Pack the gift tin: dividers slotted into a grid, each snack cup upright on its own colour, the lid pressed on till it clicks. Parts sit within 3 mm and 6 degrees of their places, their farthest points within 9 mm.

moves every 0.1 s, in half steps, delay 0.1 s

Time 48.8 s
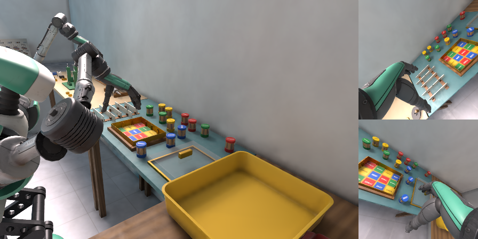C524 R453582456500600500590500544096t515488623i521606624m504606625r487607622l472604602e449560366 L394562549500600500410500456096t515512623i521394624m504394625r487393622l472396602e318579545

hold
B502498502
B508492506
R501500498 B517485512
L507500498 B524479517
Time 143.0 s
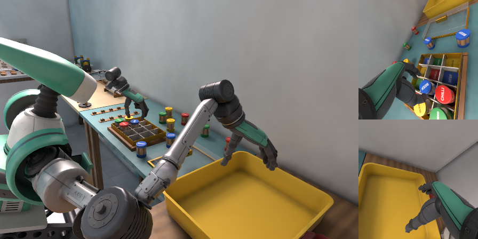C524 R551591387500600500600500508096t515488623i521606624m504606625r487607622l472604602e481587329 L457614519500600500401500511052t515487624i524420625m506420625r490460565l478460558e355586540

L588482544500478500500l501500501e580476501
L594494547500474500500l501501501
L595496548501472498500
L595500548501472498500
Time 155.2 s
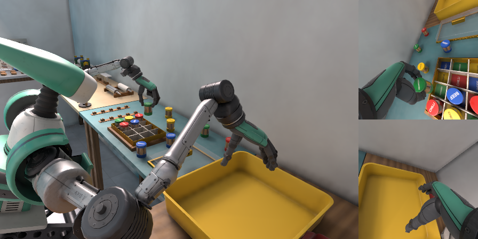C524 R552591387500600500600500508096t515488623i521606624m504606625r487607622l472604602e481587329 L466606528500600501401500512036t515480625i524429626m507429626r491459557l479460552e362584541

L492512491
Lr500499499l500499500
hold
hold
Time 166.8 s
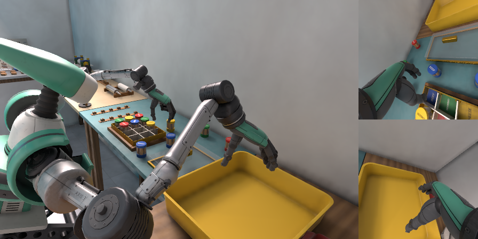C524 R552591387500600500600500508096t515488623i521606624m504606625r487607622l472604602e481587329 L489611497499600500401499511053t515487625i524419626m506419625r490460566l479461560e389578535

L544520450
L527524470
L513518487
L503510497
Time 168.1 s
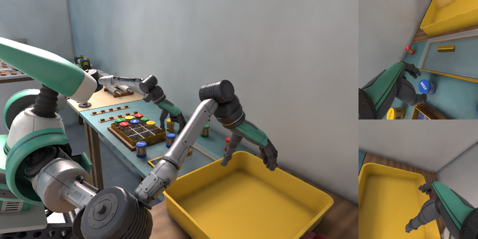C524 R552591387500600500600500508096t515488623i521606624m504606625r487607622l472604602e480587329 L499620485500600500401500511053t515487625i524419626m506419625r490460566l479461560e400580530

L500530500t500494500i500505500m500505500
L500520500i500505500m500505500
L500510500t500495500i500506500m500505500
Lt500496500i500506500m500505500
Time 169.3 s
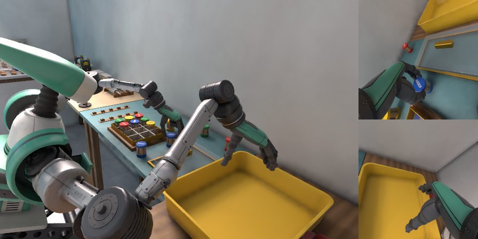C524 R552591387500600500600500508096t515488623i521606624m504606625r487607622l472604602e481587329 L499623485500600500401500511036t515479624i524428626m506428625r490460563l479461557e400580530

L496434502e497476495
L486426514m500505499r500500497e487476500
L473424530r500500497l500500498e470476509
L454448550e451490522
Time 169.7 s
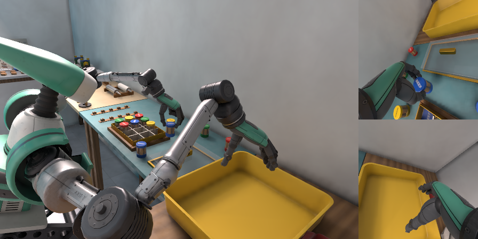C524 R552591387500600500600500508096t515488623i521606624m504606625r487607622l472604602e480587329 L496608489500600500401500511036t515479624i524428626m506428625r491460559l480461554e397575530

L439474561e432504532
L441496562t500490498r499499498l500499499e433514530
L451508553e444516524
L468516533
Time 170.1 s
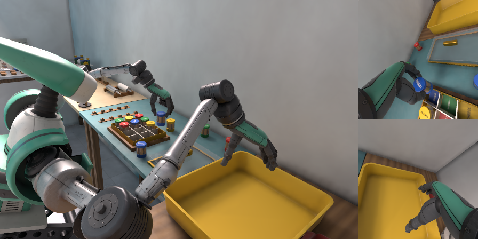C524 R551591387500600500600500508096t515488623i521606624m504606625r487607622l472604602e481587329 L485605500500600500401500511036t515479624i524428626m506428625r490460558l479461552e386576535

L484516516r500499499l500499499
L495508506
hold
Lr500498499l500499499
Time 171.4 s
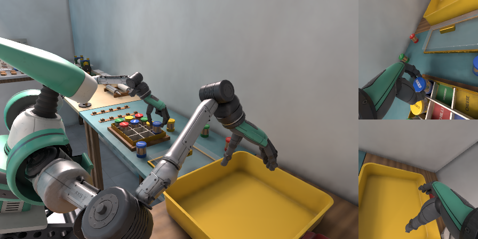C524 R552591387500600500600500508096t515488623i521606624m504606625r487607622l472604602e481587329 L482621504500600500401500511036t514479624i524428626m506428625r490457556l478458551e380583539

L500518500
L500510500
L500502500
hold
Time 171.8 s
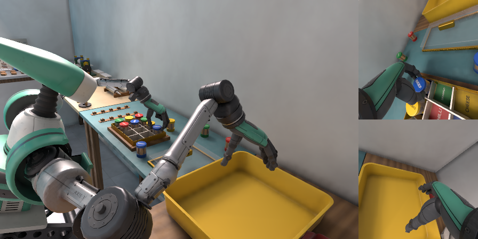C524 R552591387500600500600500508096t515488623i521606624m504606625r487607622l472604602e480587329 L482624504500600500401500511036t514479624i524428626m506428625r490457556l478458551e379585539

hold
Lt501495499i500503499m500502499
Lt500501500i500501500m500501500
Li500499500m500499500
Lt500501500i500498500m500498500
Lt500501500i500497500m500497500
Lt500502500i500497500m500497500
Lt500503500i500497500m500497500
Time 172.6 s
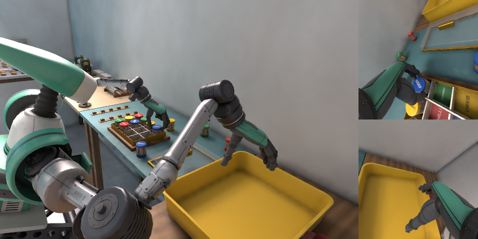C524 R552591387500600500600500508096t515488623i521606624m504606625r487607622l472604602e480587329 L482624504500600500401500511042t514482624i524425625m506425625r490457556l478458551e379585539

Lt500502500i500497500m500497500r500501504l500501503
hold
Lt501500500r500502507l501502506
L500494500l501501503
L500484500r500499503
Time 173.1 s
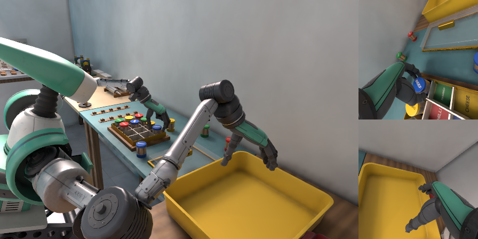C524 R552591387500600500600500508096t515488623i521606624m504606625r487607622l472604602e480587329 L482624504500600500401500511046t515484624i524423625m506423625r490459561l478460555e379585539

L500468500r500500502l500500502
L502450504r500500502
L512444520t500504500i500497500m500497500r500501503
L527452543l500500502
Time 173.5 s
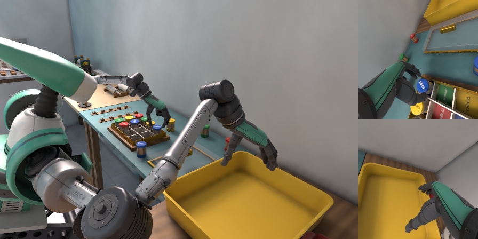C524 R552591387500600500600500508096t515488623i521606624m504606625r487607622l472604602e480587329 L482616504500600500401500511046t515484624i524423625m506422625r490459565l478461558e380582538

L543470561t500503500i500497500e526488490
L550488575
L548502574
L541518563
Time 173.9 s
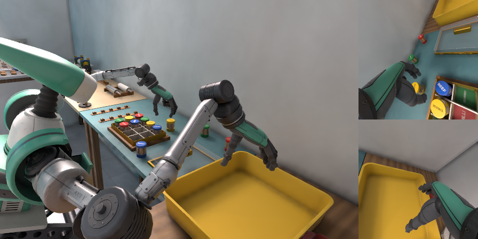C524 R552591387500600500600500508096t515488623i521606624m504606625r487607622l472604602e481587329 L490611516500600500401500511052t515487624i524419625m506420625r490459566l478461559e385581537

L530522543
L515522523
L504516508
L500508503500500500500
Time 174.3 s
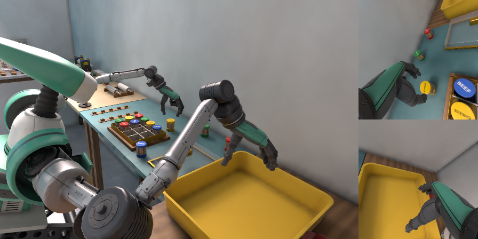C524 R552591387500600500600500508096t515488623i521606624m504606625r487607622l472604602e481587329 L497616526500600500401500511053t515487624i524419625m506420625r490459566l478461559e391584535

hold
hold
hold
hold
L500506500
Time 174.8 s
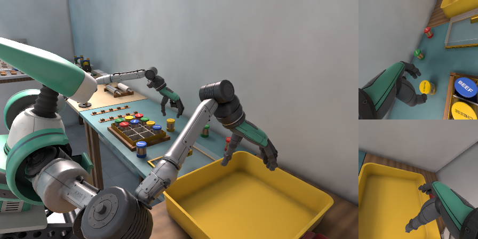C524 R552591387500600500600500508096t515488623i521606624m504606625r487607622l472604602e481587329 L497616526500600500401500511053t515487624i524419625m506420625r490459566l478461559e391584535

L500518500
L500530500
L500536500t500496500i500503500m500503500
L498530499t500494500i500505500m500505500e495506503
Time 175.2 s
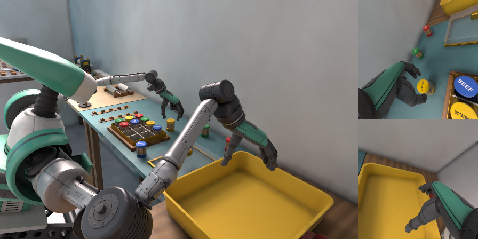C524 R552591387500600500600500508096t515488623i521606624m504606625r487607622l472604602e481587329 L498622527500600500401500511052t515486624i524420625m506420625r490459566l478461559e391587536

L498520499i500505500m500505500
L500508500t500496500i500505500m500505500
L500502500t500496500i500505500m500505500
Li500505500m500505500
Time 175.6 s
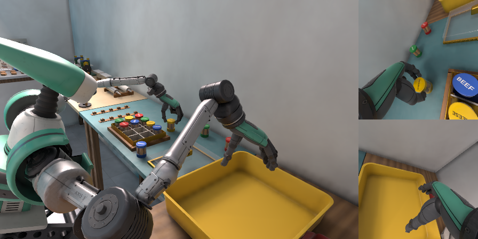C524 R552591387500600500600500508096t515488623i521606624m504606625r487607622l472604602e481587329 L498625526500600500401500511039t515481624i524426625m506427625r490459566l478461559e390587536

Lt500501500i500505500m500502500
Lt500498500i500501500
Lt501493499i499502499m500503499r500500498l501500499
L500498500t501491499r500500497l501500497
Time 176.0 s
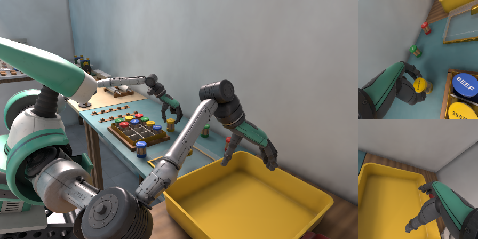C524 R552591387500600500600500508096t515488623i521606624m504606625r487607622l472604602e481587329 L498625526500600500401500511038t515481624i524428626m506428626r490459566l478461559e390587536

L500488500
L498472499t500492499i500504500m500504499r500500497
L497446497r500500497l500500498
L494426492l500500498
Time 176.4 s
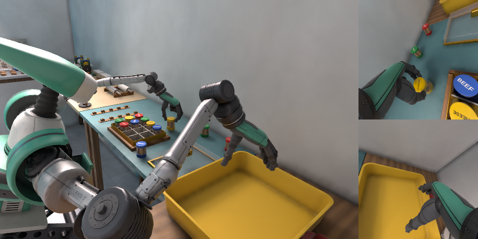C524 R552591387500600500600500508096t515488623i521606624m504606625r487607622l472604602e481587329 L497621526500600500401500511037t515480624i524428626m506428626r490459563l479461556e390586536

L478424474r500500497l500499498
L457434454i499504499l500499498e471470504
L440456437t500491499i499505499m500505499r500500497l500499498e451472509
L431476427t500490498l500499498
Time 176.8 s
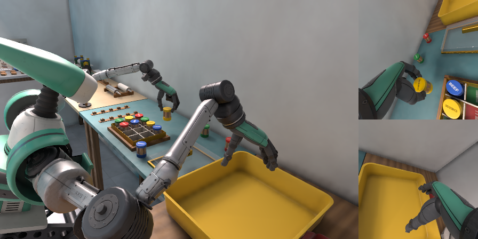C524 R552591387500600500600500508096t515488623i521606624m504606625r487607622l472604602e480587329 L489605517500600500401500511036t515480624i524428626m506428625r491460559l479460553e385579536

L427492422r499499498l500499498
L427500419m500505498
L427502419e458496507
L427502422r500499499e462492502
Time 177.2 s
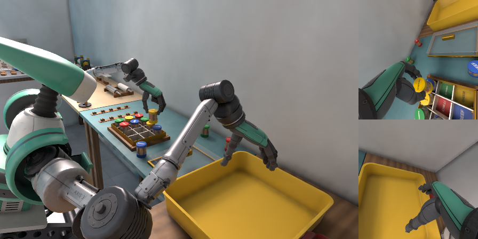C524 R552591387500600500600500508096t515488623i521606624m504606625r487607622l472604602e480586328 L473604500500600500401500511036t515480624i524429626m506428625r490459557l478459552e374578539

L435504428e466494503
L444512438e477498502
L462514458e482502503
L478514477e492500501
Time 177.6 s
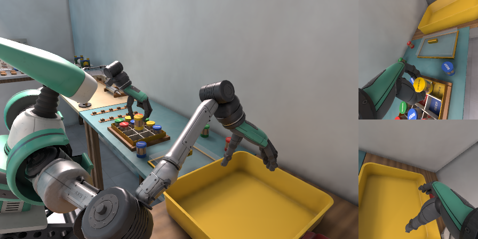C524 R552591387500600500600500508096t515488623i521606624m504606625r487607622l472604602e481587329 L461606488500600500401500511036t515480624i524429626m506428625r490458557l478459551e369577539

L490512490
hold
hold
hold
hold
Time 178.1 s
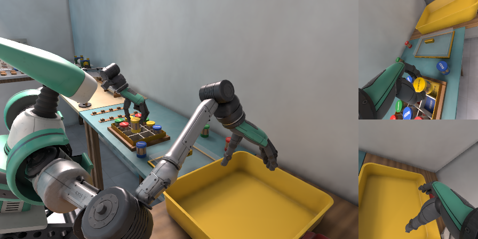C524 R552591387500600500600500508096t515488623i521606624m504606625r487607622l472604602e481587329 L460608486499600500401499511036t515480624i524429626m506428625r490458557l478459551e368577539

L500510500
L498524499
L497542497
L497554497
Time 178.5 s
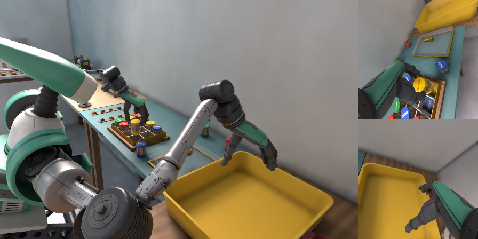C524 R552591387500600500600500508096t515488623i521606624m504606625r487607622l472604602e481587329 L460613486499600500401499511036t515480624i524429626m506428625r490458557l478459551e368579540

L498554499
L500544500
L500530500501500498500
L498520499
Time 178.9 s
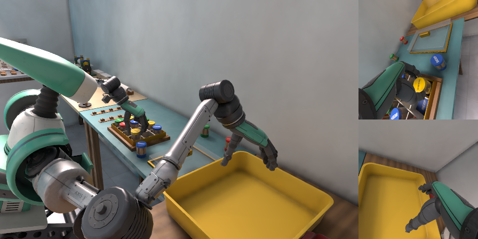C524 R552591387500600500600500508096t515488623i521606624m504606625r487607622l472604602e481587329 L460622486499600500401499511036t515480624i524429626m506428625r490458557l478459551e368583540

hold
L500502500
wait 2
Lt501492499i500504499m500504499r500499499
Lt500497500i500501500m500501500
Lt500501500i500499500m500499500r500501500
Lt500501500i500498500r500501500
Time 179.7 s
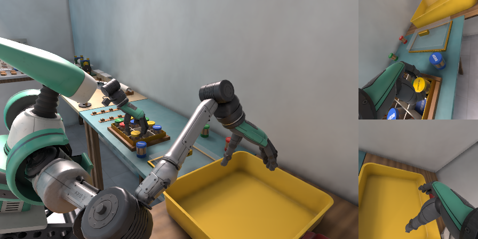C524 R552591387500600500600500508096t515488623i521606624m504606625r487607622l472604602e481587329 L460624486500600500401500511039t515481624i524427626m506427625r490458556l478459551e367584541

Lt500502500i500498500m500498500
Lt500502500i500497500m500497500
Lt500503500i500497500m500496500
Lt500502500i500496500r500500502l500501501
hold
Li500499500r500501506l501502505
L500498500r500501504l501501504
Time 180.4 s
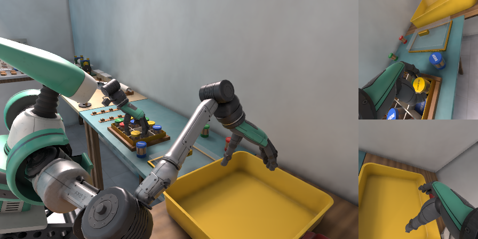C524 R552591387500600500600500508096t515488623i521606624m504606625r487607622l472604602e481587329 L460624486500600500401500511046t515484624i524422626m506423625r490459558l478459552e367584541

L500486500e498490499
L498472499t500502500i500498500m500497500r500500502l500500502e497482497
L502452491t500503500i500497500m500496500r500500502
L506440484500502500500r500500502l500500502
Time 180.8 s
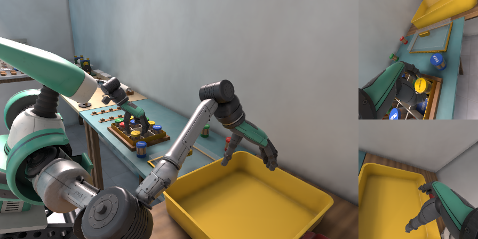C524 R552591387500600500600500508096t515488623i521606624m504606625r487607622l472604602e481587329 L460621486500600500401500511047t515484624i524422626m506422625r490459562l479460556e367582540

L509452476500514500500r500500502l500500502
L513474472500526500500r500500502
L513488472500534500500r500500502
L513492472500538500500l501500501
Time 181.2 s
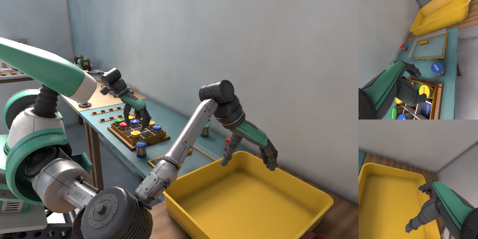C524 R552591387500600500600500508096t515488623i521606624m504606625r487607622l472604602e480587329 L462611480500600501403500524052t514487624i524420626m506419625r490460565l478461559e373579539

L511496471499538502500
L511498471499538502500
L513500472500538500500e527502496
L513500472498538499500
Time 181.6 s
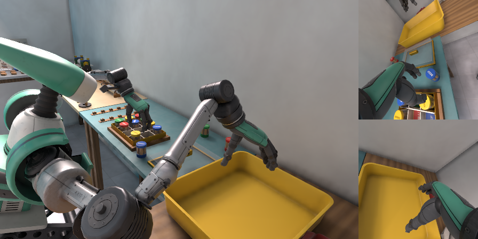C524 R552591387500600500600500508096t515488623i521606624m504606625r487607622l472604602e481587329 L464611474499600500414499551053t514487624i524420626m506419625r490459566l479461559e380580538

L511502471500538500500
L511506471500536500500
L513510469500530500500
L513516469500524500500
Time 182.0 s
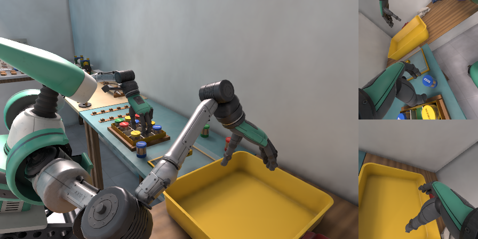C524 R552591387500600500600500508096t515488623i521606624m504606625r487607622l472604602e481587329 L467611468500600500431500573053t514487624i524420626m506419625r490459566l479461560e388582536

L509520476500514500500
L506522487
L501514496
hold
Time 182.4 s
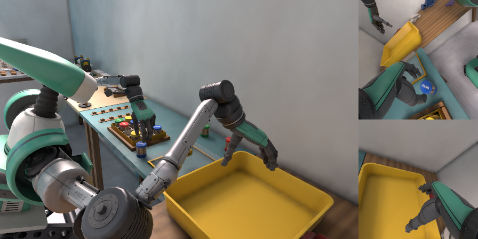C524 R552591387500600500600500508096t515488623i521606624m504606625r487607622l472604602e481587329 L469616463500600500438499578053t514487624i524420626m506419625r490459566l479461560e392584535

hold
L500500500
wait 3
L500508500
L500518500
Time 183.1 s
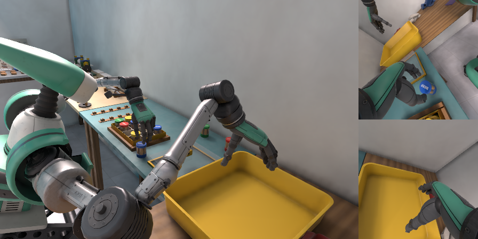C524 R552591387500600500600500508096t515488623i521606624m504606625r487607622l472604602e481587329 L469616463500600500438500578053t514487624i524420626m506419625r490459566l479461560e391585535

L500530500
L500536500t501497500i500503500m500503500e493508505
L500530500t501495500i500505500m500505500
L499518502i500505500m500505500
